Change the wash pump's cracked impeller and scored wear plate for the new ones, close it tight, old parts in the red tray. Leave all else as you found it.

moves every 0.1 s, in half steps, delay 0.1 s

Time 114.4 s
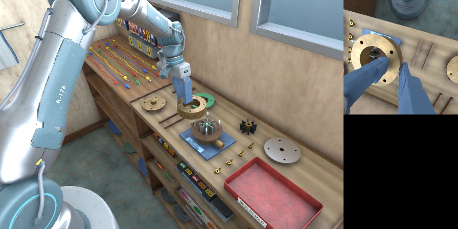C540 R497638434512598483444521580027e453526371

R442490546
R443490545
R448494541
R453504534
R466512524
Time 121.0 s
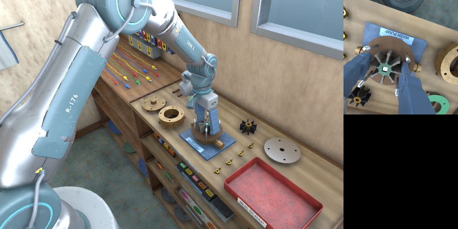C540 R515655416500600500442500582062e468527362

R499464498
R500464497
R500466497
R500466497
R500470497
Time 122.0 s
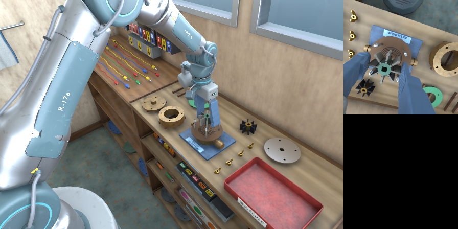C540 R515646416501600500442500582064e466523359

hold
R499478496
R501460494
R505454491
R512466480
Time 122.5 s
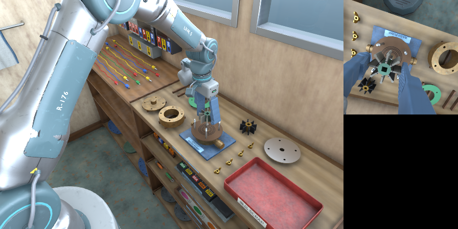C540 R515642415501600500442500582064e465521358

R531480458500502500500
R545492434
R558496419
R563498409500502500500
R567500407
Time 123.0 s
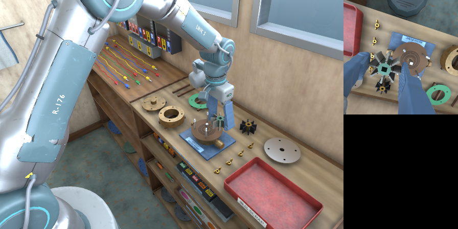C540 R528639398500600501443500582064e470517348

R567506407499502498500
R565514408
R563522412
R561530416
R556534423
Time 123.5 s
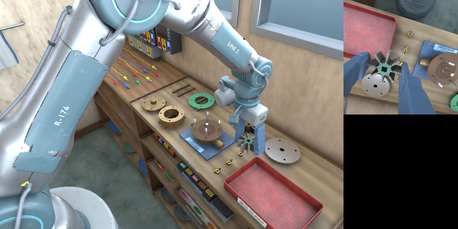C540 R544643376500600500444500583064e478519340

R545534434
R533526451
R516514475
R504502492
hold
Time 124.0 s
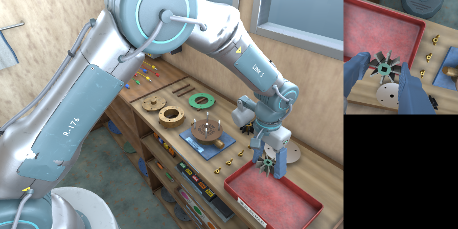C540 R553650363500600500444500583064e487524334

hold
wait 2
R497496502
R495496504
hold
hold
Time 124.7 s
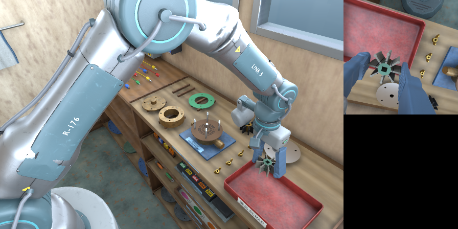C540 R553650364500600500444500583064e486524334

hold
R490520500
R484544500500498500500
R487558500
R494554499500498500500
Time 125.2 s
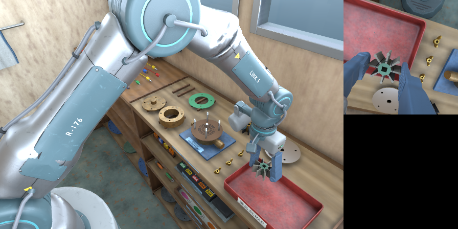C540 R551657364500600500443500582064e488526335

R497546500
R497532500
R497520500
R497514500500500500510
R497508500
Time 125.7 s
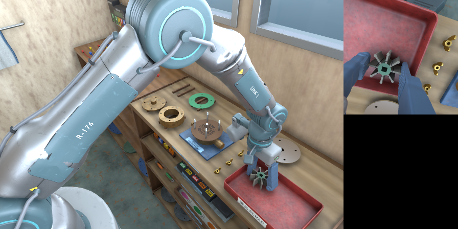C540 R551667364500600500443500582064e492532337

hold
hold
hold
hold
hold
R499470498502500496500
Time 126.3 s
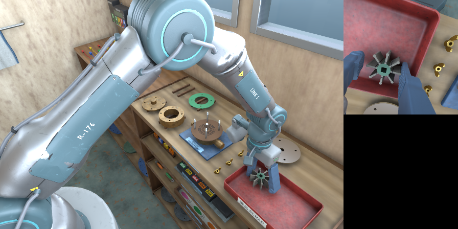C540 R551668364500600500443500582074e493533338

R500440500502500493500
R495414504505500491500
R489404511505498491500
R470408526505492491500
R452422543504488492460
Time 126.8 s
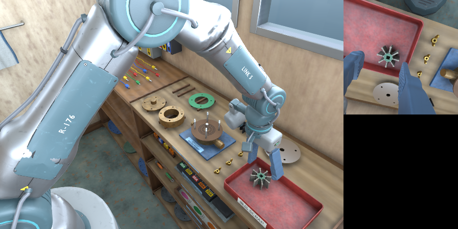C540 R550650366507600504442501581074e484522334

R439448555507482489460
R435470559512478486460
R438482557519476475462
R446484555524476466500
R457484542520478467500
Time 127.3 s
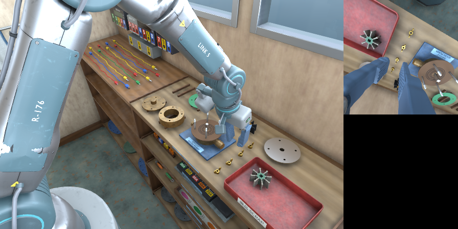C540 R534640381522596517428504569020e467509334

R466488532513484472500
R472490529511486476500
R469490535512484473500
R458484543509480463500
R447482549504476451500
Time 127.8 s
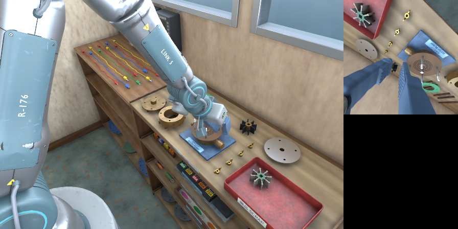C540 R526637390543584534420517558020e458504335

R444482552499474444500
R446486551498472443500
R445496546493474442500
R443508535485474443500
R450528517477478442500
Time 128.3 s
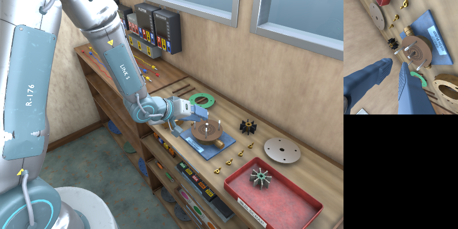C540 R511635404570557544429559537020e450507348

R460546498471482441500
R473556485467486439500
R484556480466490438500
R491556482469492438500
R494554487474494447500
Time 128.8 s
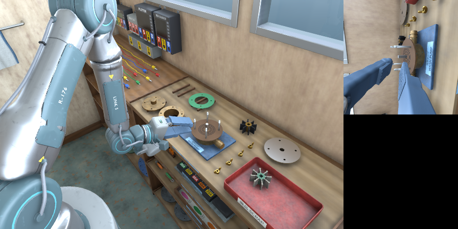C540 R502648403587526543469595505020e448533379

R499552493484498470500
R502544496493500491500
R502524496
hold
hold
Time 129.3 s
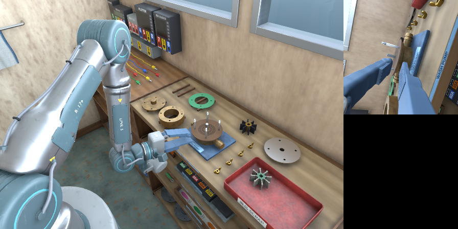C540 R502659402589514542487599494020e450557393

R500498497
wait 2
R502498496
hold
R502498496
hold
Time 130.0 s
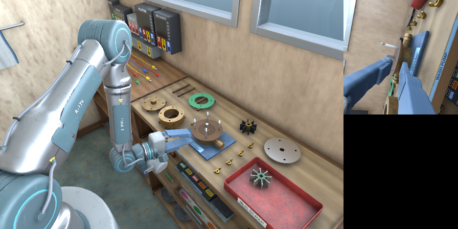C540 R503659402589514542487599494020e450557392

hold
R505498503
R513496510
R517496512502500499500
R516496508
R511492501
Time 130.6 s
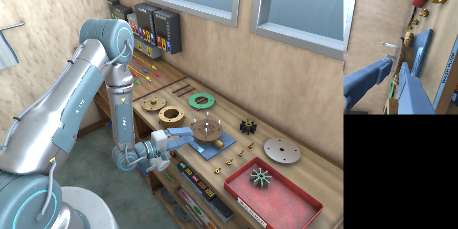C540 R505658404590514542488599494020e452557392

R504486499
R499484498
R499482498
R499480498
R499480498
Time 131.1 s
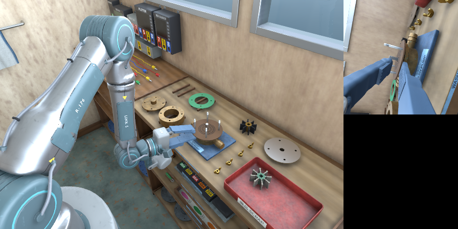C540 R507656404590514542488599494020e453554390

R500484497
R504488499
R508494501
R510496503
R510498503
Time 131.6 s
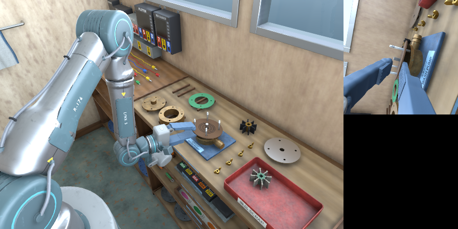C540 R507653405590514542488599494020e453551389

R510498503
R508498501
hold
hold
R500496497500500500480
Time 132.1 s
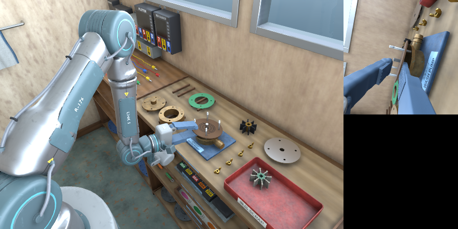C540 R509653406590514542488599494020e455551388

hold
hold
hold
hold
hold
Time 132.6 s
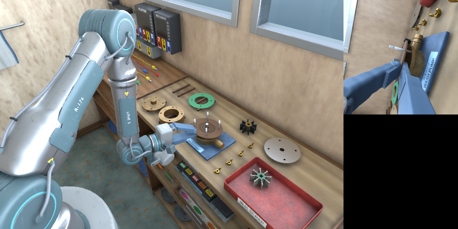C540 R509653406589514542487599494002e455551388

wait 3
R500490497504500492500
R500482497507500487500
R500474497507500489500
R500466497
R500462497
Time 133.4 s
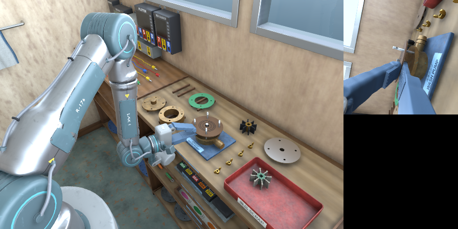C540 R509651405590508543493600497002e455552389

R500460497
R499460498
R499462498
R499476496500500497500
hold
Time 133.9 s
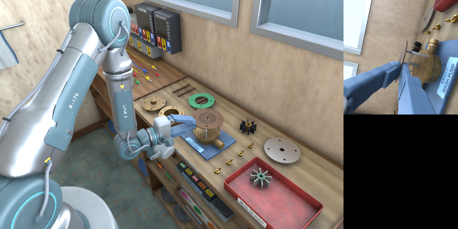C540 R509641406590507543493600497002e453542384

R500496497
hold
hold
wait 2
R498496497
hold
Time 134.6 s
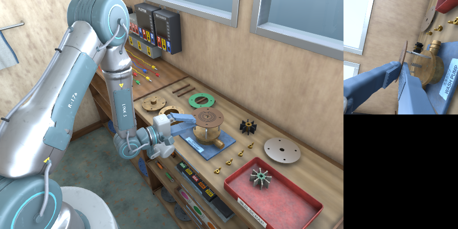C540 R509640405590507543494600497002e453542384

hold
hold
R518482481503506498500
R539468462504510499500
R558462444502514503500
R568464431500518510500
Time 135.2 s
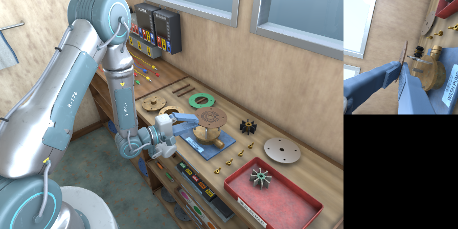C540 R513637402592506540494600499002e455539381

R576472425500520513500
R578482421500520516500
R578494418498518517500
R574502416498518517500
R567510411496518518500
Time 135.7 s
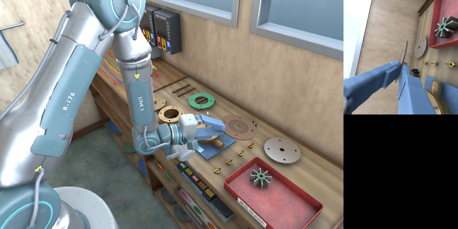C540 R533632382595519524480598499002e467526362

R561518409498518520500
R551524404496516521500
R544528401496516521500
R542530401496516521500
R541532404496514521500
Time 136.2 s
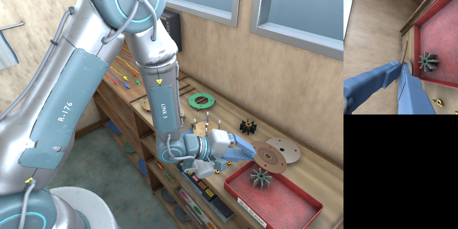C540 R549639357592538509462592501002e477520344

R538538409496514518500
R531544420497514515500
R519548447497510510500
R509546473496506508519
R501528492
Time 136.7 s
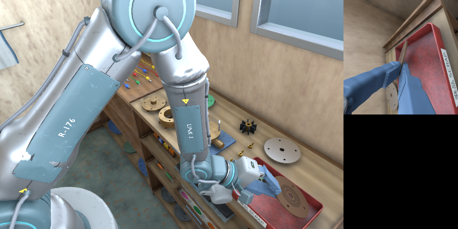C540 R558650335585553497447585504002e487523331

hold
hold
R497498500500500500500
R493508501500502510500
R487518500502504522500
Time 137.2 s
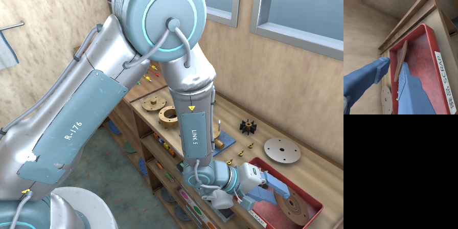C540 R559654334584555495445584503025e489526332

R484520500502504529500
R483522501502504529500
R481524502503504526500
R481524502501504524500
R480524500501506524500
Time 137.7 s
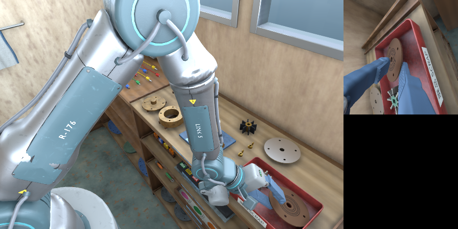C540 R555661334569572494428569507025e487523330

R481522502503506523500
R484516500502504519500
R487510500502504516500
R484504502501502512500
R481500502502500509500
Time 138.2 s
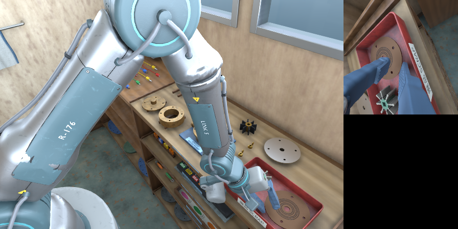C540 R551667334553584492417554512025e487523329

R486498501
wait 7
R497498500
hold
hold
R494470499500500497500
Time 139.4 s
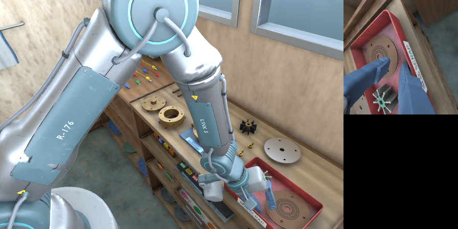C540 R549667335550586493414550512025e487522329

R493440501502500493500
R495428507507504489500
R500434513510514487500
R505444519519534485500
R507452522529554482513
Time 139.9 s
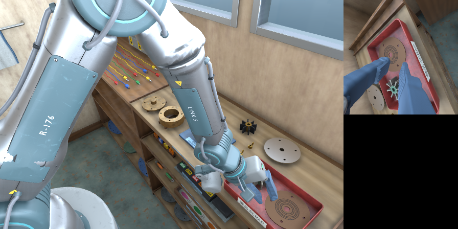C540 R549654336555583494419555518025e478513327

R511460524535564480500
R515466529535564480500
R518472532537564479500
R517476535537562479500
R518478536537562479500
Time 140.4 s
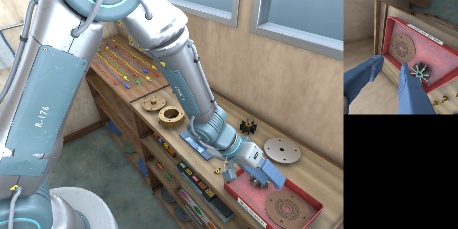C540 R553644343564575485455553572038e472512332

R518482536538562477500
R520484535538560477500
R520486535538560477500
R517486535540560476500
R517490535540560476500
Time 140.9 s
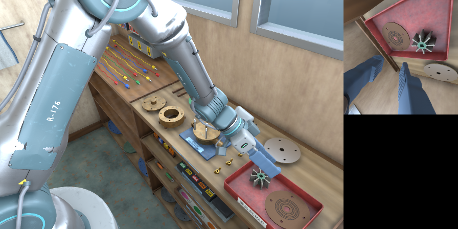C540 R558640353567569472514525596038e473516342

R517492535540560476500
R517496535538560477500
R517498535538560477500
R516500536538560477500
R514504534538560477500
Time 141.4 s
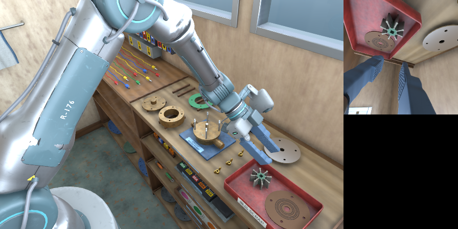C540 R564639363562567460566483573038e475523350

R513508533538562477500
R513510533538562477500
R513512533538562480500
R512514531538562480500
R511516530536562482500
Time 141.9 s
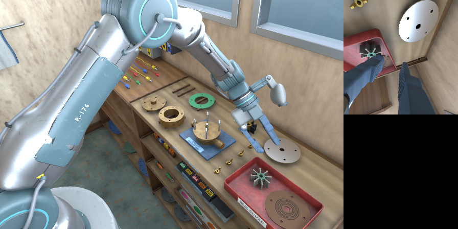C540 R568642372550572452586450515038e480533357

R509518531535564483500
R510520533535564483500
R510520533534566486500
R512520534533562487500
R517524540523536490500
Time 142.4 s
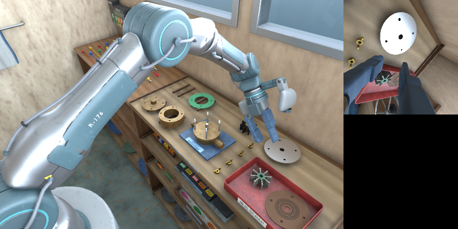C540 R571647381532581451565444449038e487545361

R523528548512510493500
R522528551508498494500
R519524544505496493500
R510512525503496495500
hold
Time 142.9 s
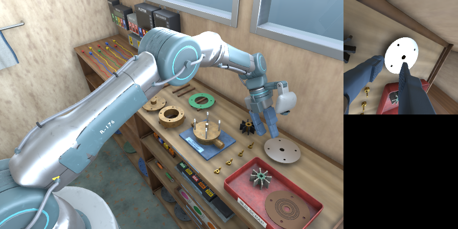C540 R577655394531585457552447433038e491559366

hold
hold
R505520496
R509538493500502500500
R510540490
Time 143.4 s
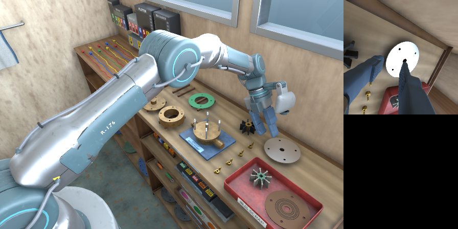C540 R578657395532585458552447433038e491561366

R507526489
R506512488
R504506486
R507502487
R509500485
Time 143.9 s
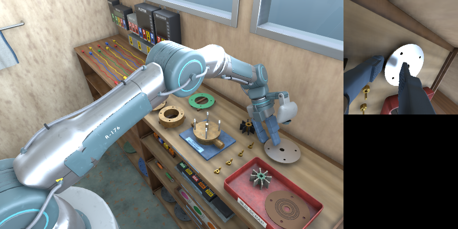C540 R580664392532585458551447432038e493566366

R509498483
R509498483
R509498483
R511498481
R511496481
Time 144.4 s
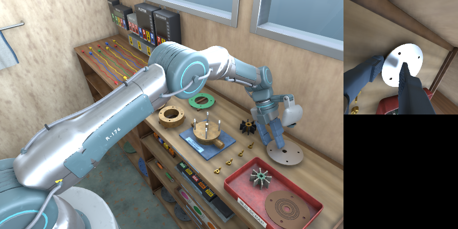C540 R583664389532585458551447432038e495566364

R508498481
R508498484
R508496484
hold
R501498494
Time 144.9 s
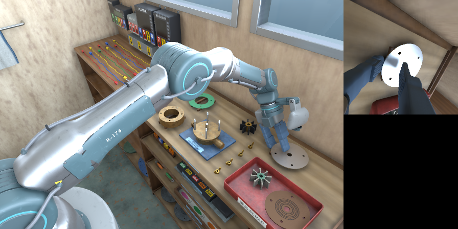C540 R585664385532585458551447432038e496565362

hold
hold
hold
R498498497505504503500
R498500494512506509500
R499500493512504509500
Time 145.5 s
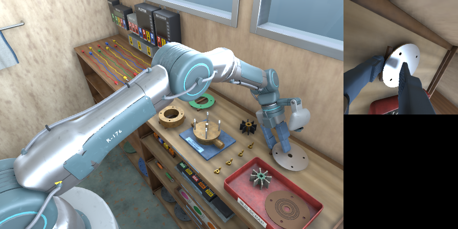C540 R586664384531586459551449431038e497565361

R499498496509502505500
R499494498505500503500
R499490498
R498486497498500497500
R499484496492500493500
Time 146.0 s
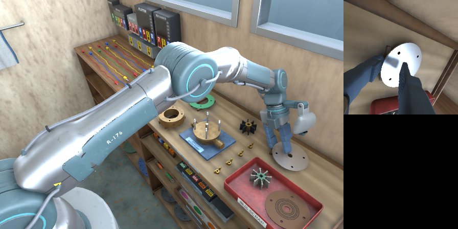C540 R586664383525590464552456427038e498564358

R499484496488500491500
R499484496487500490500
R501478494488500491500
R502472493489500493495
R502472493493500495500
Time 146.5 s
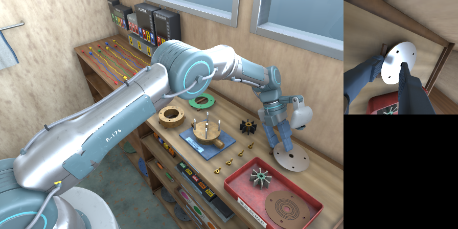C540 R586660382532584455548445432038e496564361

R501474494498500497490
R502476493503500500500
R503478490507500505493
R504478489509500508500
R506478488511500507495
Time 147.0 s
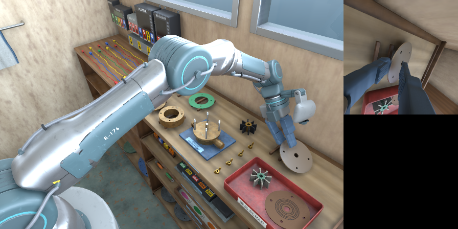C540 R587655381532583455548445432022e496560360

R507480487511500507500
R506480485512500509496
R508482484511500507500
R508486484509500505500
R509488483507500505500
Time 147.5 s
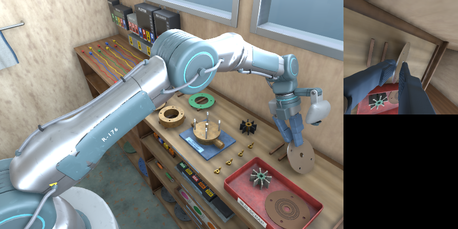C540 R590650378526590464552455427013e498556354

R510488484
R507496487501500502500
R503502490
hold
hold
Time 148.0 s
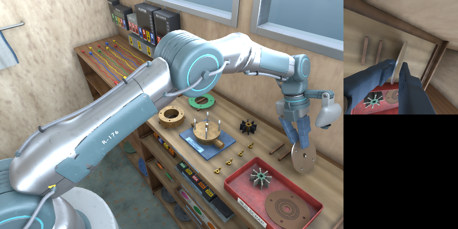C540 R592649374523591467553459426013e500556351

R497498500500500500487
hold
hold
hold
R496500501
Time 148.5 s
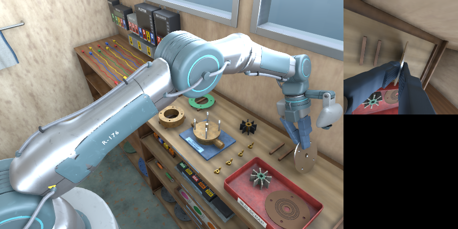C540 R593648374524591466553459426003e500556351

hold
hold
R502498493511500507500
R507492487519500511510
R507492487515500509506
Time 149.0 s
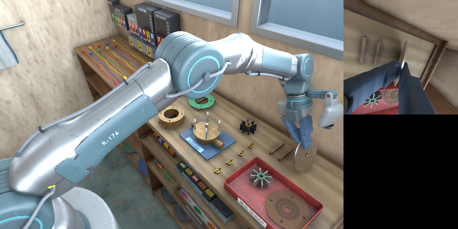C540 R593648373522593469554462425003e500556350

hold
hold
R496496498502500499500
R501496492
R504496486500500500500
